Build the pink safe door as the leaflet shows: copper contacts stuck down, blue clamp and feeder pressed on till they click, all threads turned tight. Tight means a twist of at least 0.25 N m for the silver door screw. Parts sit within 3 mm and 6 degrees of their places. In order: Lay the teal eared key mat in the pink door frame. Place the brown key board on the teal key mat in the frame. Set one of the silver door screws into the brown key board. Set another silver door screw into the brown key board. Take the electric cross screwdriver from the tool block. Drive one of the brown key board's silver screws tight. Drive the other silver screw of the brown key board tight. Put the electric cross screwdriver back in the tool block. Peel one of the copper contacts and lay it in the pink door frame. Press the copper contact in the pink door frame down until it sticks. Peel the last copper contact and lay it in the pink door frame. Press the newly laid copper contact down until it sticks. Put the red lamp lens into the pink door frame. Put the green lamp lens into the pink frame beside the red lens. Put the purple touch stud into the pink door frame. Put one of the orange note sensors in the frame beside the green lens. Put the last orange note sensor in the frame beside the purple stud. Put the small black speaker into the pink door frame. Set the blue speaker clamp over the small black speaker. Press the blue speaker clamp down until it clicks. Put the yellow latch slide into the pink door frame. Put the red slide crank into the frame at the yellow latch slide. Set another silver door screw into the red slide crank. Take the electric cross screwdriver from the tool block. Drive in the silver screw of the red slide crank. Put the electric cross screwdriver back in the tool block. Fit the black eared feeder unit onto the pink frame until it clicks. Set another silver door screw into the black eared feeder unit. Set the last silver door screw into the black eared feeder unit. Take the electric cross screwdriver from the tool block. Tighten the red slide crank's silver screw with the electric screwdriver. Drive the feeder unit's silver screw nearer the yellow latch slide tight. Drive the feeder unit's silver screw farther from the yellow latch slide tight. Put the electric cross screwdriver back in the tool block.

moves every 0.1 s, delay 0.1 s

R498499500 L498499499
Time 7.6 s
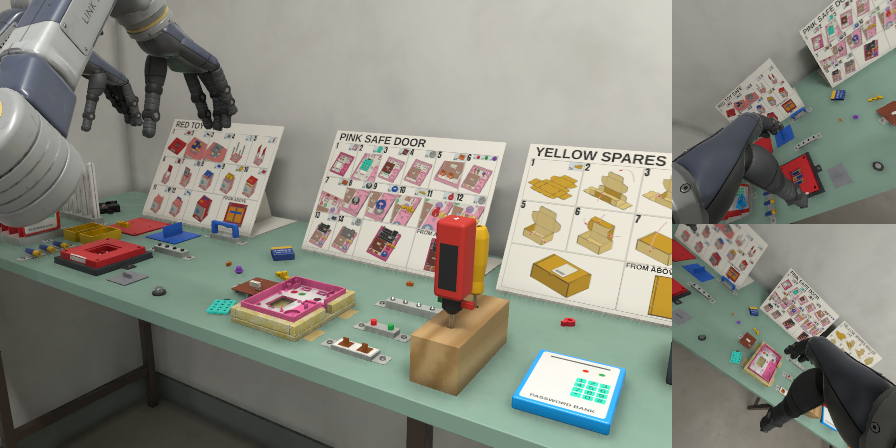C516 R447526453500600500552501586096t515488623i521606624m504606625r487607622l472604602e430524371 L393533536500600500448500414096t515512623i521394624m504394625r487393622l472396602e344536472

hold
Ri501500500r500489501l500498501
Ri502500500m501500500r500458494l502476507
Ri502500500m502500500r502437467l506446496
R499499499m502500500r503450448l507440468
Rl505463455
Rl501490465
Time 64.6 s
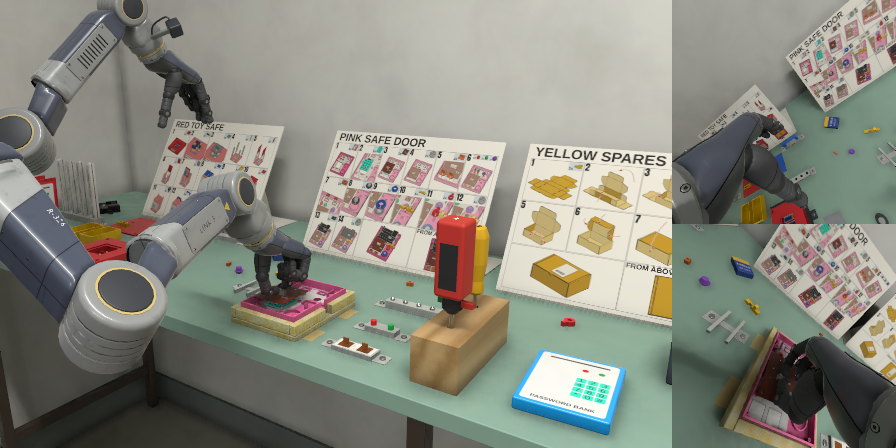C516 R476604487505600503562494578000t518536606i521554608m506545563r490543556l478541551e440570389 L426533546500600500443500418096t515512623i521394624m504394625r487393622l472396602e373536486

hold
hold
hold
hold
R498500499
R498502499
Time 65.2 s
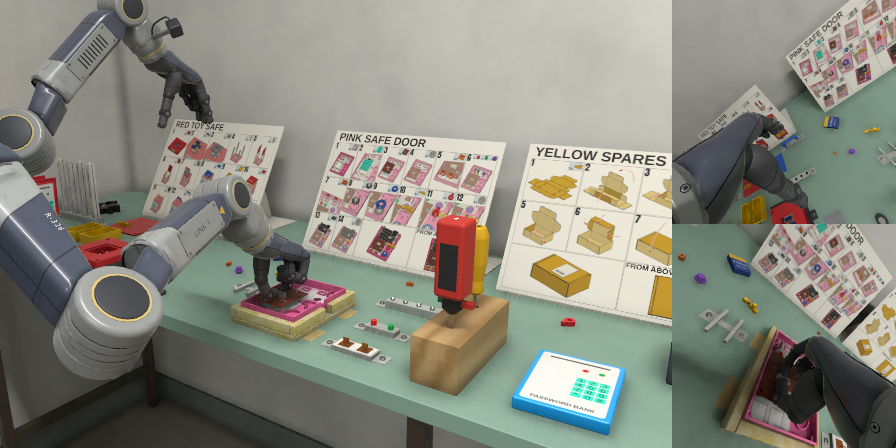C516 R476605487506600503563494578000t519536606i521554608m506545563r490543556l478541551e440571389 L426533546500600500443500418096t515512623i521394624m504394625r487393622l472396602e373536486

R499503500
R499503500500500501500
R498502500
R498501500
hold
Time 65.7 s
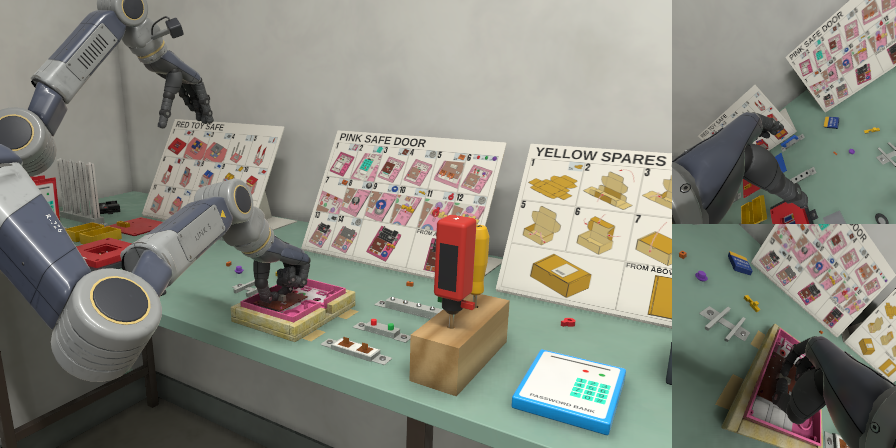C516 R476606487505600503563494578000t519535606i521554608m506545563r490543556l478541551e439571389 L426533546500600500443500418096t515512623i521394624m504394625r487393622l472396602e373536486

hold
R499500500
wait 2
Rt501504499i500496498
Rt500501500i500499500
Rt500498500i500502500
Rt500497500i500503500
Rt500496501i500504500
Rt500497500i500503500
Rt499500500i499504500m500499504r500499504l500500502
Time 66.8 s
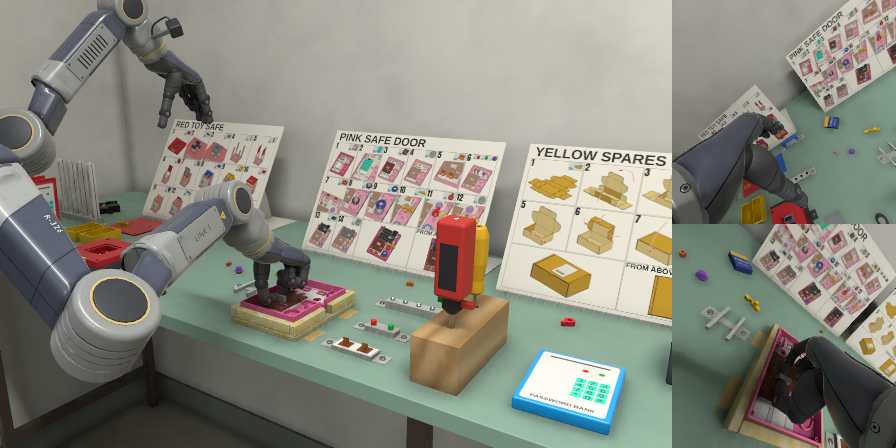C516 R476607487505600503563494578004t519532607i521557608m506545563r490543556l478541551e439572390 L426533546500600500443500418096t515512623i521394624m504394625r487393622l472396602e373536486

Rm500499505l500500503
Rt499502500i498502500m500500506r500499504l500499503
Rm500500506r500500503l501497503
Rm500500505r500501503l501498503
Rm500500504r500500502l501500502
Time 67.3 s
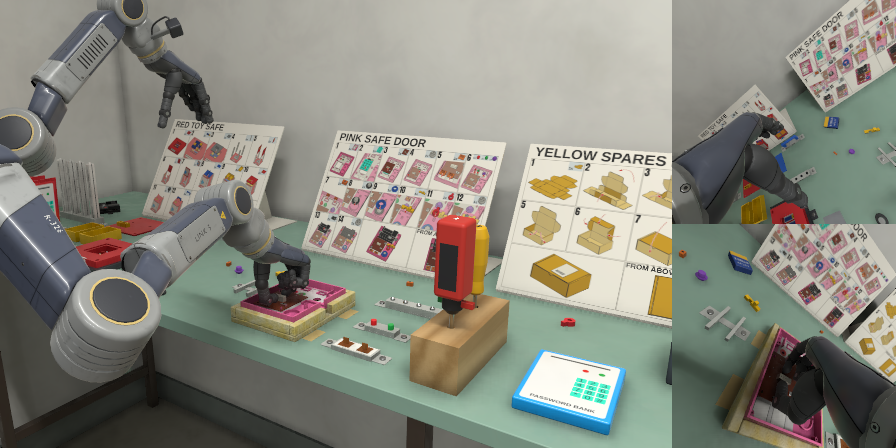C516 R477607487505600503563494578004t518533606i519561608m506544571r490542561l478539555e439572390 L426533546500600500443500418096t515512623i521394624m504394625r487393622l472396602e373536486

Rr500500502l501500502
R498498500l500500502
R498496500i499500500m500500501r500500502
R499490499r500499501l500500502
R499482499r500499501e508490500
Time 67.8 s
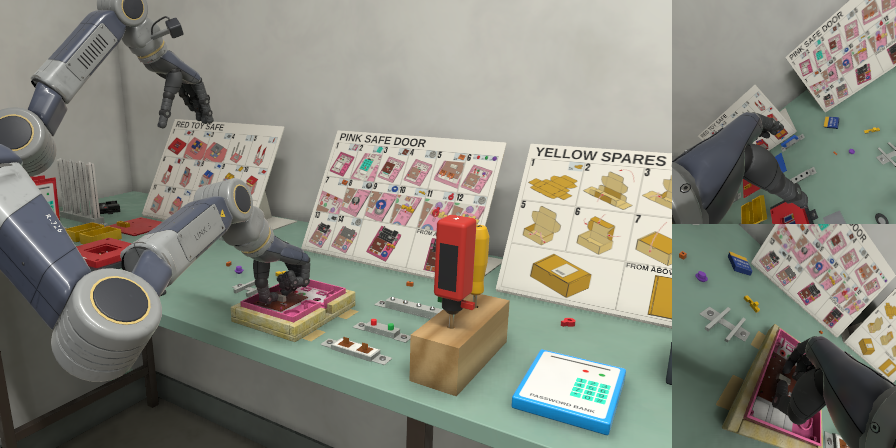C516 R476604487505600503563494578004t518533606i518561608m506544574r490541565l478539559e440571390 L426533546500600500443500418096t515512623i521394624m504394625r487393622l472396602e373536486

R495473497500499500500r500499501e509487498
R490465492500497500500e508486494
R481464483500496501500r500499501e504487487
R472468474499495501500e497490479
R466473470499494502500e492492476
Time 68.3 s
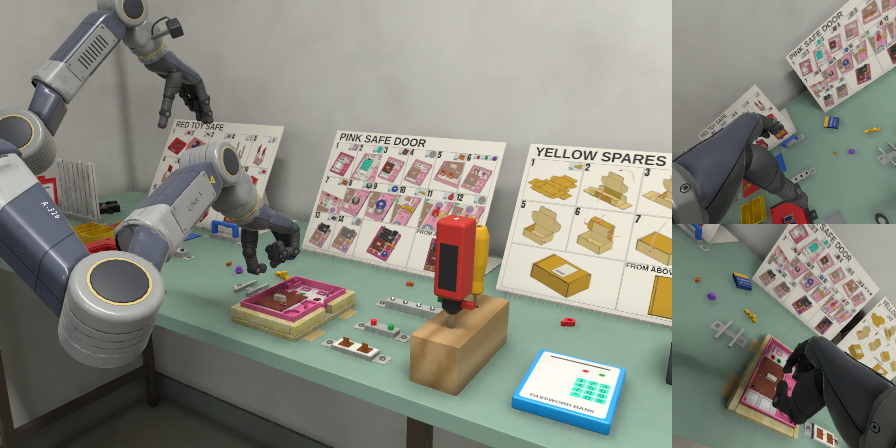C516 R467587478504600503557495582004t518533606i518561608m506544574r490540566l479539559e441565383 L426533546500600500443500418096t515512623i521394624m504394625r487393622l472396602e373536486

R465474468499493502500
R465475468498493502500
R465475469498493502500
R465474469498493502500
R464474468498494502500e489488476
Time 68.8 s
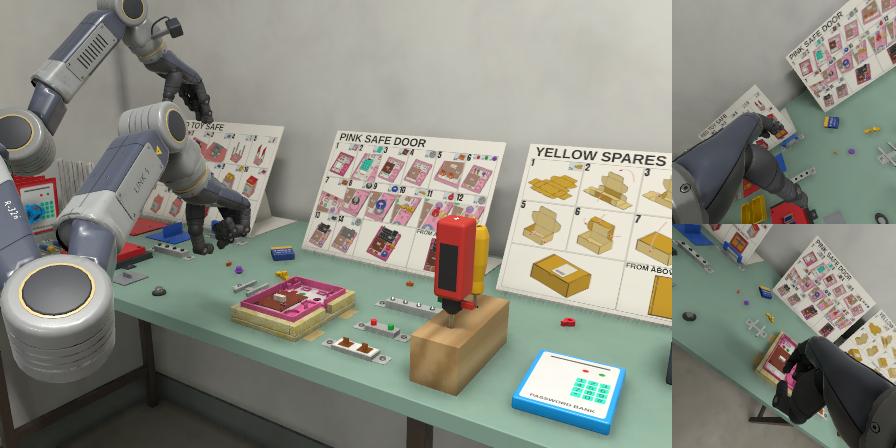C516 R450575463501600501548498588004t518533606i518561608m506544574r490540566l479539559e435561370 L426533546500600500443500418096t515512623i521394624m504394625r487393622l472396602e373536486

R470479473499495501500
R480486482499496501500
R489492491
hold
hold
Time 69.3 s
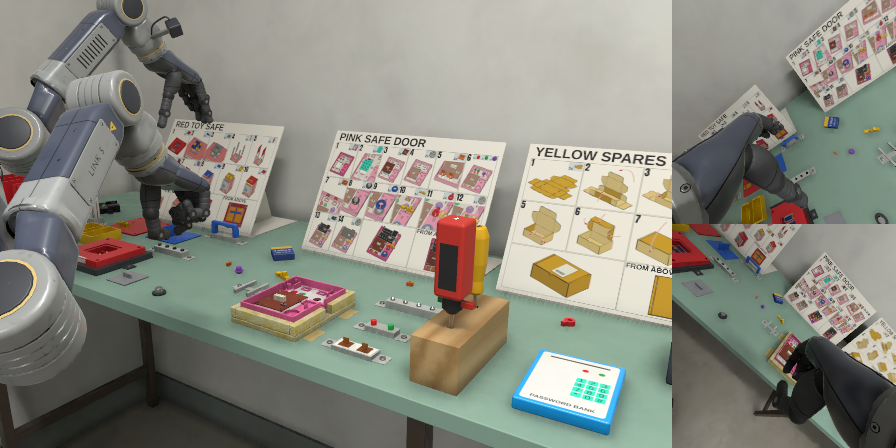C516 R441568455500600500543500590004t518533606i518561608m506544574r490540566l479539559e431558364 L426533546500600500443500418096t515512623i521394624m504394625r487393622l472396602e373536486

hold
R498499499
B500498500
B501493500
B502486500
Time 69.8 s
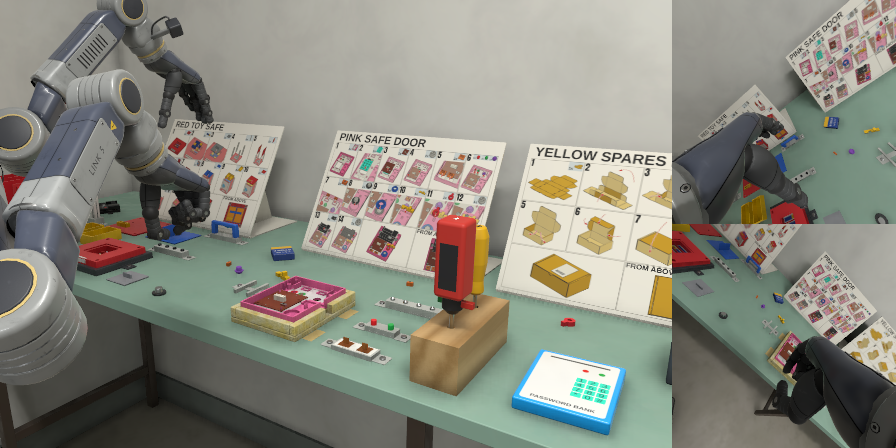C516 R442568454500600500543500590004t518533606i518561608m506544574r490540566l479539559e432558364 L427533546500600500443500418096t515512623i521394624m504394625r487393622l472396602e374536485

B503478500
B503470500
B504463500
B505458500
B506453500
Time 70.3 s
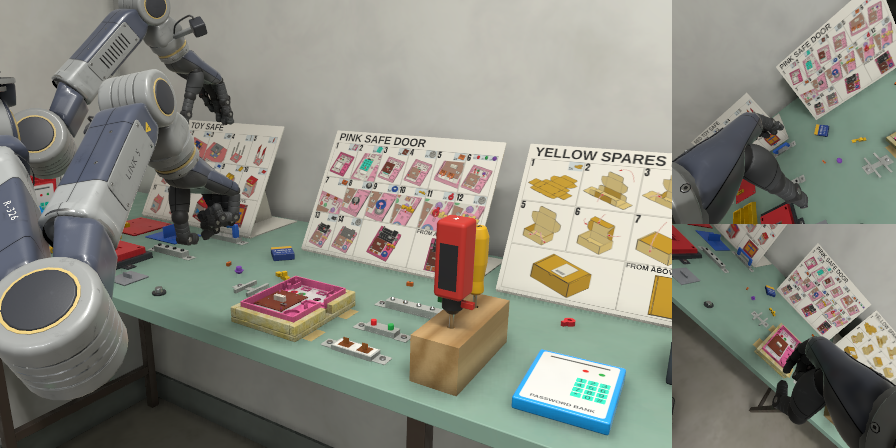C516 R459568444500600500543500590004t518533606i518561608m506544574r490540566l479539559e447558356 L444533536500600500443500418096t515512623i521394624m504394625r487393622l472396602e389536477

B506448500
B507443500
B507440500
B507439500
B507438500
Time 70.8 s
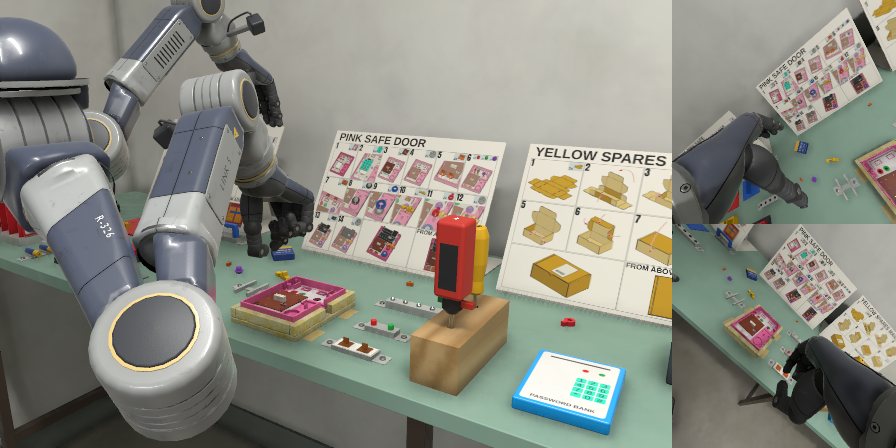C516 R488568429500600500543500590004t518533606i518561608m506544574r490540566l479539559e475558341 L473533521500600500443500418096t515512623i521394624m504394625r487393622l472396602e417536462

R498499500500499500500 B508437500
B508438500
B507440500
B506442500
B506445500
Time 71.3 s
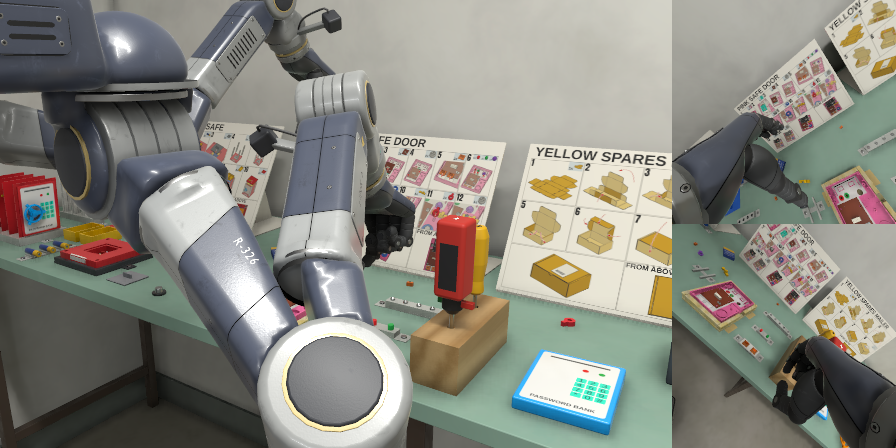C516 R515568415500600500542500591004t518533606i518561608m506544574r490540566l479539559e505558325 L500533507500600500443500418096t515512623i521394624m504394625r487393622l472396602e446536446

B506450499
B506455499
B505461500
B504468501
B503475500
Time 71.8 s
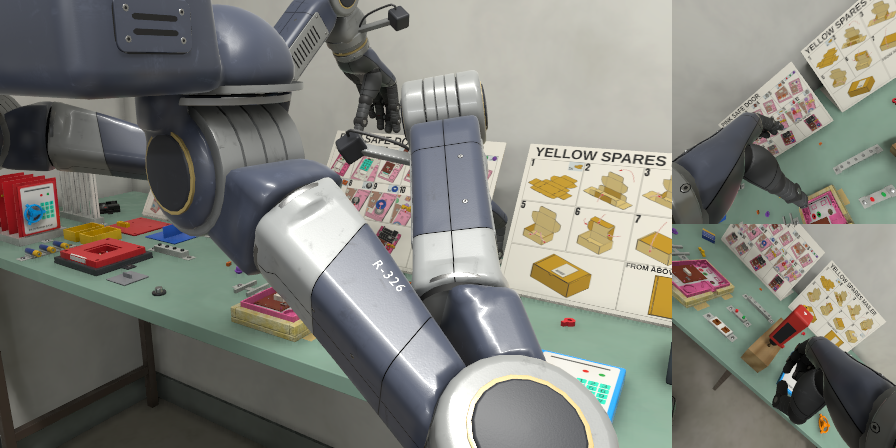C516 R536568404500600500542500591004t518533606i518561608m506544574r490540566l479539559e526558314 L521533496499600500443500418096t515512623i521394624m504394625r487393622l472396602e467536435

B502481500
B501489500
hold
hold
hold
